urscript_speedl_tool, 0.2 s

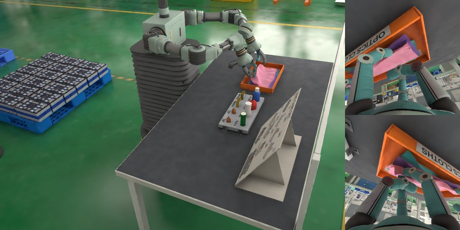R 402 929 1650, 40 89 -22, 47 0 88, 12, tips 0 23 114, 9 5 147, -8 2 146. L 492 929 1819, 40 89 -22, 47 0 88, 46, tips 0 -26 111, 29 -17 147, -29 -17 146. Base. Camera 990, -5 58 81, 100 9 0

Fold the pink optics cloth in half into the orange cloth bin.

speedl(in_tool([0.000, 0.000, 0.000, 0.00, 0.00, 0.00]), a=5) # right
rq_move(222) # right
set_thumb([0.000, 0.000, -0.010]) # right
set_index([0.046, 0.026, 0.008]) # right
set_middle([-0.035, 0.022, 0.005]) # right
speedl(in_tool([0.000, 0.000, 0.000, 0.00, 0.00, 0.00]), a=5) # left
rq_move(172) # left
set_thumb([0.000, 0.000, 0.000]) # left
set_index([0.000, 0.000, 0.000]) # left
set_middle([0.000, 0.000, 0.000]) # left
set_base([0.000, 0.000, 0.00])
